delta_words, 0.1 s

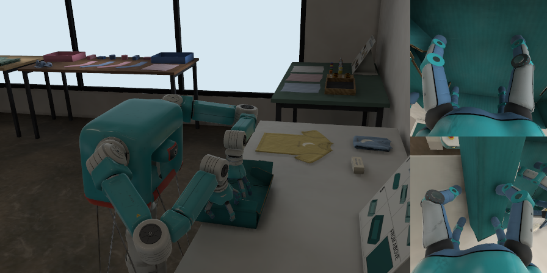R 34 719 1208, 13 91 40, 87 -30 39, 79, tips 0 -46 123, 47 0 123, 0 46 123, -47 0 123. L 74 748 1344, -5 99 -12, -48 9 87, 126, tips 0 73 123, 73 0 123, 0 -73 123, -73 0 123. Base. Camera 781, -1 35 94, 100 4 0

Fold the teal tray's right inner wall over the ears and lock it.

R down 7 near 3 tipnear 1 tipleft 1 close 15t500500500i486500500m500491499r499500500 L down 2 near 6 tipaway 0t500500500i499500500m500500500r500500500 B500500500
